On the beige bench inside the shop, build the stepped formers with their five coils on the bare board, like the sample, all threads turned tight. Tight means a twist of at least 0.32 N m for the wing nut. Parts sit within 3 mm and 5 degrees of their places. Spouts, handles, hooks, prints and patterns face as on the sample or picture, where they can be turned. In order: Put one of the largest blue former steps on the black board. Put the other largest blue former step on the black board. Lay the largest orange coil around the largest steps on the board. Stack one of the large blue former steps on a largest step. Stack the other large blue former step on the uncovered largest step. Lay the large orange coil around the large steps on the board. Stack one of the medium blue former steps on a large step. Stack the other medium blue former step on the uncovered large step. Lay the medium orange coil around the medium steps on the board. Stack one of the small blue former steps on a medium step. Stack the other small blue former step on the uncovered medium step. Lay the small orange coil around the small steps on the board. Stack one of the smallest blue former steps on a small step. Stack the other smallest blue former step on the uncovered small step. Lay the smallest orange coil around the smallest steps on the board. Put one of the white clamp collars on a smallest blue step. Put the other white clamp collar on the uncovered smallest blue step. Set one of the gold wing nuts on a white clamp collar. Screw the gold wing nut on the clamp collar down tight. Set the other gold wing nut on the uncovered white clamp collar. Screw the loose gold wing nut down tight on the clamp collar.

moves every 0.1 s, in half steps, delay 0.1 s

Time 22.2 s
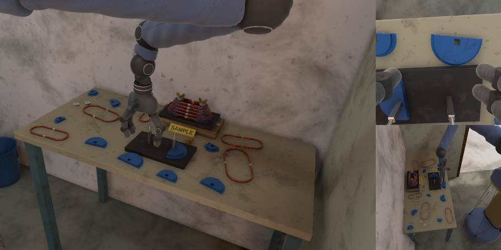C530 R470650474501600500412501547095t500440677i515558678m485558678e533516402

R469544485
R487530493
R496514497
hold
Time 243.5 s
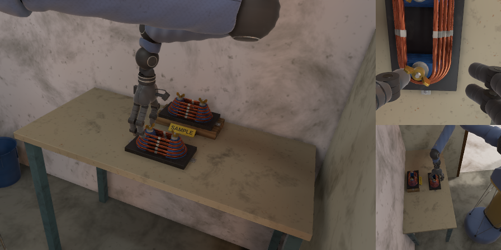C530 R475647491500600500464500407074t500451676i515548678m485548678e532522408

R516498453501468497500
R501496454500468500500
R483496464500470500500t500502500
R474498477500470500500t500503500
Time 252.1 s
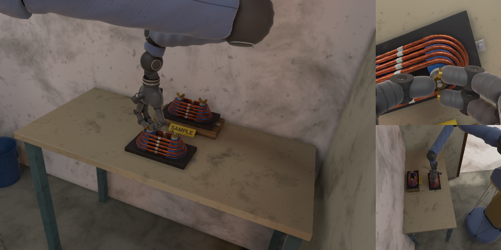C530 R478652497500600500429500571003t500485658i515511660m485511660e531527413

hold
R494496497503500501500
hold
hold
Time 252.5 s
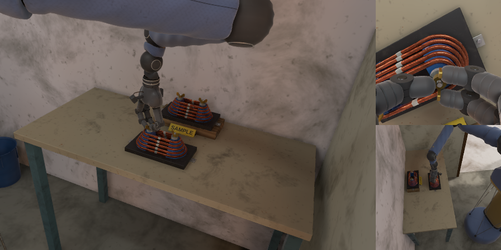C530 R478652497501600500438501579003t500485658i515511660m485511660e530527413

R494496497501526502500
R494496497501556502500
R494496497503572501500e499500498
R494496497503578501500
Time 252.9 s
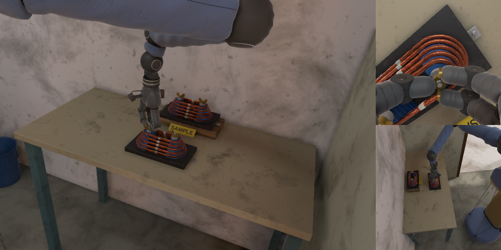C530 R478652497500600499456501590003t500485658i515511660m485511660e530527413

R494496497501568502500
R494496497501552502500
R495496498502528499500
R495496498502510499500
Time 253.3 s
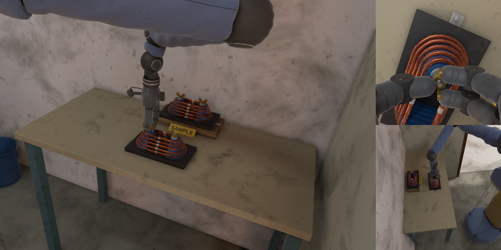C530 R477652497500600499504501600003t500485658i515511660m485511660e530527413

hold
hold
R495488498502478499500t500512493i500489494m500489494
R495478498502454499500t500504498i500496498m500496498
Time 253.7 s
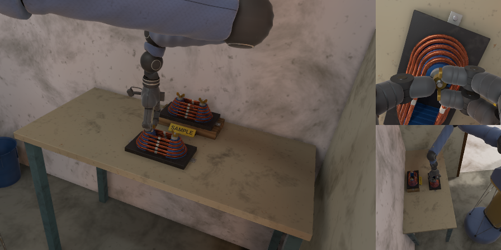C530 R477652497500600499509501600003t500485658i515511660m485511660e530527413

R495470498502440499500t500499500i500500499m500501500
R496464500502430499500t500498499i500501498m500503500e503484494
R496474497500422500500t500495500i500501498m500506501e503486496
R499490498500416500500t500494500i500504499m500508500e501494497
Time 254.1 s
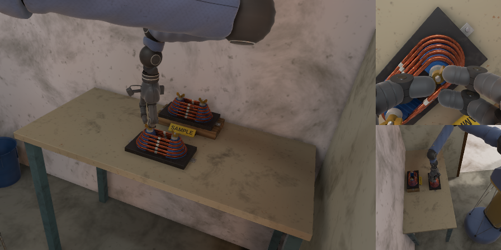C530 R477648498500600500467500595005t500485658i515514661m485511660e531526412

R500498500500410500500t500491500i500510500m500511500
R501498502500408500500
R498496501499406498500t500496500
R496496497501406497500
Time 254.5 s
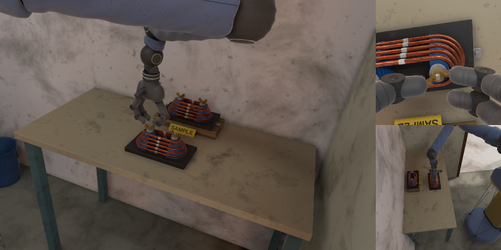C530 R477647498500600500411500546024t500475658i515522660m485522660e531525412

R496496497502406499500
R498496496500406500500e500496500
R498498496499406498500
R497496499499406498500
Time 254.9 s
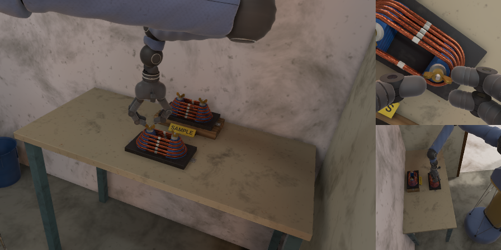C530 R477647498500600500403500475026t500475658i515523660m485523660e531525412

R497496499500408500500
R497498499500412500500
R498498496501416497500e500496500
R499496498502424499500
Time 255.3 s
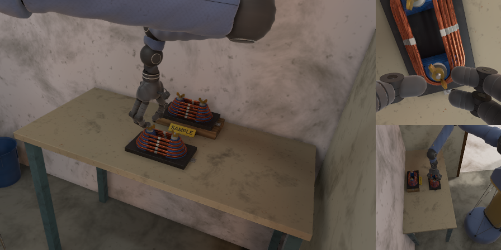C530 R477647498500600500435500424026t500475658i515523660m485523660e531525412

R497498499500432500500
R498504496499442498500
R497510499500458500500
R497516499500480500500
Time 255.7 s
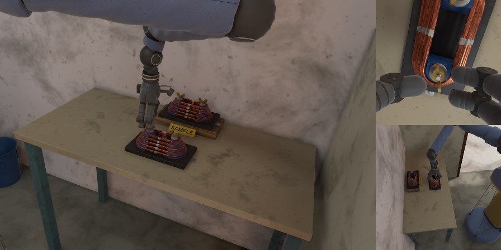C530 R477648498500600500486500401026t500475658i515523660m485523660e531524413

R499516498
R497512499
R496508497
hold
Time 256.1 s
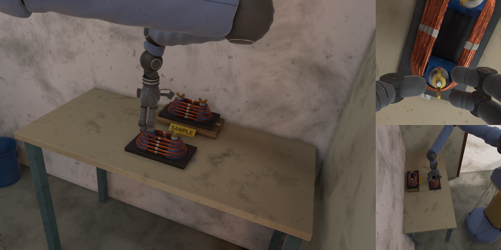C530 R477652498500600500491500400026t500475658i515523660m485523660e530526414

hold
hold
R497496499t500506501i500495500m500495500
hold
Rt500505500i500495500m500495500
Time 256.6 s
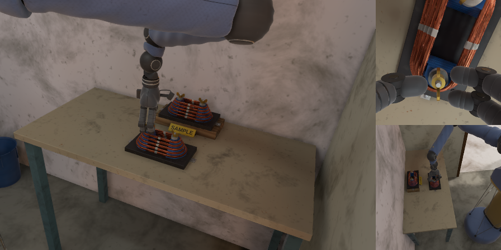C530 R477652498500600500491500400024t500476658i515523660m485523660e530526414

Rt500503500i500495500m500495500
Rt500503500i500495500m500495500
Rt500503500i500495500m500495500
Rt500504500i500495500m500495500
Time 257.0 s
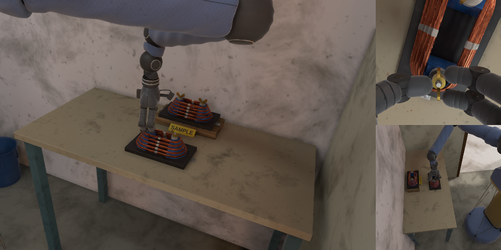C530 R477652498500600500491500400011t500482659i515515660m485515660e530526414

Rt500499500i500495500m500495500
Ri500495500m500498500
Rt500500499i500498500m500499499
Rt500507496i500496497m500495497
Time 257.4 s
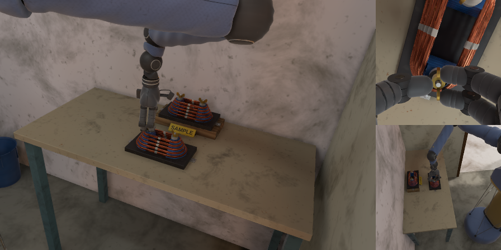C530 R477652497500600500491500400007t500482659i515510661m485512661e530526414

Rt500514492i500492494m500490494
Rt500518489i500488492m500486492
Rt500517490m500486492
R498496496500514500500t500517490i500487492m500485492
R498496496500546500500
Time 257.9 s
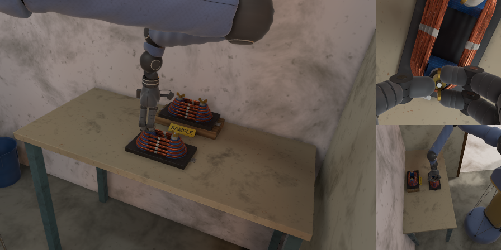C530 R477652498500600500491500400003t500485658i515510660m485511660e530526414

R498496496500572500500e499498503
R498498496498586501500
R498498496498592501500
R498498496500594500500
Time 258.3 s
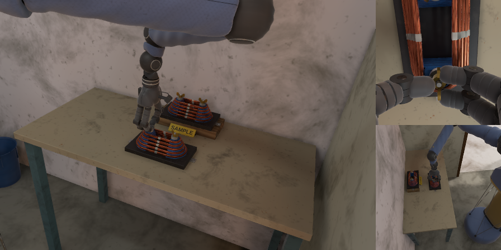C530 R477652498500600500446501416003t500485658i515510660m485511660e531525414

R498498496501594502500
R497498495499596503500
R497498495499596503500e499498503
R497498495498594501500
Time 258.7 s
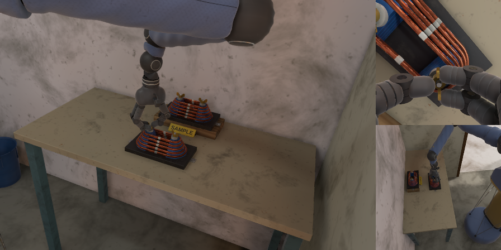C530 R477652498500600501404501471003t500484658i515509660m485512661e531527413

R497498495498594501500m500483490
R497498495499586503500
R497498495501572502500
R497498495501548502500
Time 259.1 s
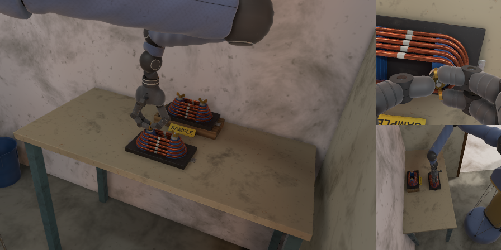C530 R477652498501600500407501537004t500484659i515507659m485514661e531527413

R497498495499522503500i500490494m500480489
hold
hold
R497500495500524500500
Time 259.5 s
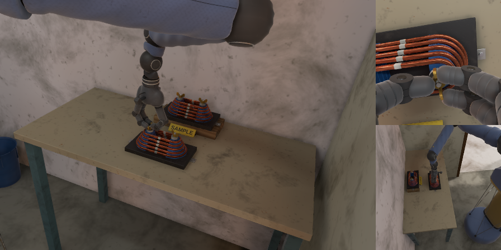C530 R477652498501600500417500555004t500484659i515507659m485515661e531527413

R497500495501544502500
R497500495501546502500
R497500495499540503500i500491494m500479487
R497500495499526503500
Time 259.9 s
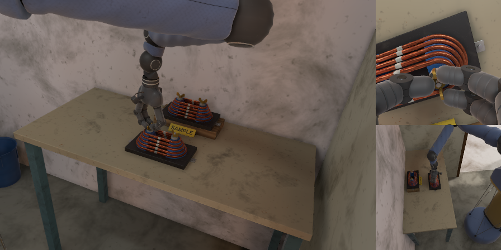C530 R477652498501600500431500572004t500484659i515506659m485516662e531527413

R498500496i500493495
hold
hold
R498500496501492502500t500509495i500497498m500487494
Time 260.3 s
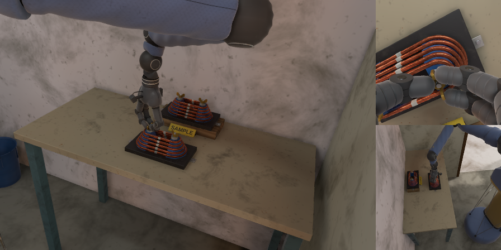C530 R477652497501600500438501578004t500484659i515505659m485517662e530527413

R498498496501480502500t500499500i500499500m500499500
R499498498500474500500t500498500i500501500m500501500e502492499
R499496498500472500500t500497500i500503500m500503500
R499494498500472500500t500496500i500504500m500505500
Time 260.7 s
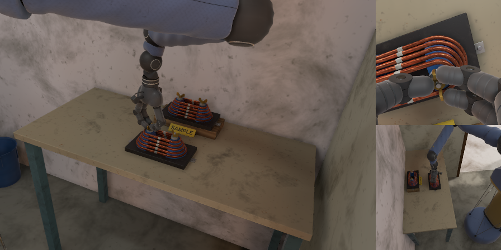C530 R477652497501600500426501567006t500483659i515507659m485517662e531527413

R498492496500474500500t500493500i500513500m500507499
R498480496500484500500t500486501i500523500m500513499
R497462499t500482504i500527505m500519506
R498438501t500482512i500527518m500523517
